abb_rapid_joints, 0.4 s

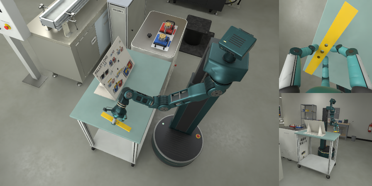R joints 71 43 78 40 -89 125, 346 -512 932, 15 -13 -98, -98 12 -17, 35, tips 0 -31 153, 20 11 151, -20 12 151. Torso joints 636. Base. Camera 836 -226 2128, -53 -15 -83, -35 94 5
MoveAbsJ [71.1,42.6,78.1,40.5,-88.8,124.9], vmax, fine, tool0;
g_MoveTo 34.6;
Set_thumb [0.0,-30.6,152.6];
Set_index [19.9,11.5,150.6];
Set_middle [-20.1,11.6,150.5];
Set_torso [635.8];
Set_base [0.0,0.0,0.0];

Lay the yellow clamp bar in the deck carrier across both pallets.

MoveAbsJ [75.3,40.4,98.4,34.2,-92.3,137.0], vmax, fine, tool0;
g_MoveTo 19.5;
Set_thumb [0.0,-20.3,149.4];
Set_index [13.7,8.1,148.1];
Set_middle [-14.8,8.3,148.3];
Set_base [-0.1,0.0,0.0];
